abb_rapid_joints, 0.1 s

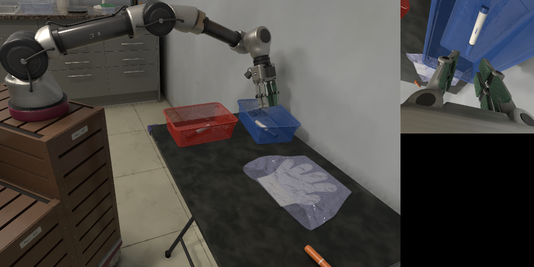R joints 47 70 42 -32 67 94, 684 -791 124, -31 -38 -87, 78 -63 0, 40. Camera -344 -890 562, 81 29 -51, 37 -93 6
MoveAbsJ [46.8,69.8,41.8,-31.7,67.4,94.3], vmax, fine, tool0;
g_MoveTo 39.7;

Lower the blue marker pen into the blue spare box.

MoveAbsJ [46.1,62.7,48.6,-31.6,68.2,95.0], vmax, fine, tool0;
g_MoveTo 79.8;
